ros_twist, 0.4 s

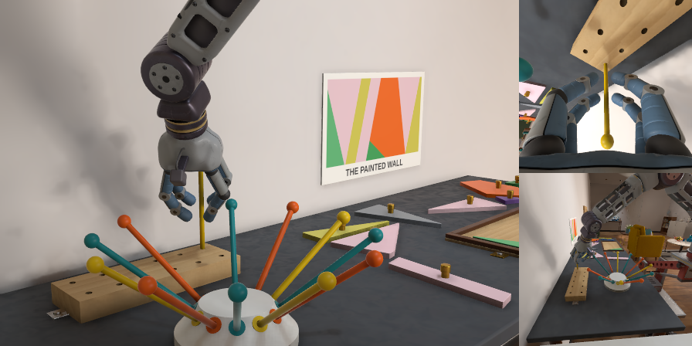R 224 -771 109, -36 -32 -87, 67 -74 0, 17, tips 18 -17 147, 18 16 147, -18 17 147, -18 -16 147. Base. Camera 758 -49 326, -67 -72 -18, -74 68 0

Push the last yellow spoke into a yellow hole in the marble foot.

twist: {linear: {x: -0.003, y: -0.003, z: -0.003}, angular: {x: 0.00, y: 0.00, z: 0.00}}
gripper: {position: 0.014}
thumb: {thumb_x: 0.000, thumb_y: 0.008, thumb_z: 0.000}
index: {index_x: 0.000, index_y: -0.004, index_z: 0.000}
middle: {middle_x: 0.000, middle_y: -0.005, middle_z: -0.001}
ring: {ring_x: 0.000, ring_y: 0.005, ring_z: -0.001}
cmd_vel: {linear: {x: 0.000, y: 0.000}, angular: {z: 0.000}}
